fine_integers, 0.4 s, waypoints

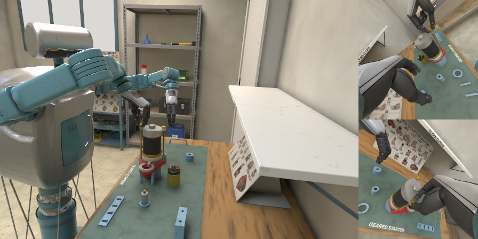R 416 20 1033, 0 0 -100, 96 -29 0, 1, tips 15 35 124, 18 58 125, 7 45 63. L 500 206 1008, 0 0 -100, -34 94 0, 71, tips 16 -4 124, 24 -90 125, 7 -90 125. Base. Camera 689 -817 1327, -13 95 -30, 99 15 4
41556,2031,103343,-25246,-18635,-16,127,1532,3505,12363,1764,5787,12495,682,4478,6271,50011,20621,100821,5423,-30934,-64,7126,1553,-358,12442,2355,-8953,12550,655,-9014,12543,0,0,0

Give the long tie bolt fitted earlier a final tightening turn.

41598,2087,103442,-27179,-15673,-18,0,2597,5976,11257,2072,3385,11317,679,4432,6329,50011,20617,100821,5434,-30996,37,7122,1630,-414,12440,2336,-8905,12548,651,-9090,12545,-25,22,4
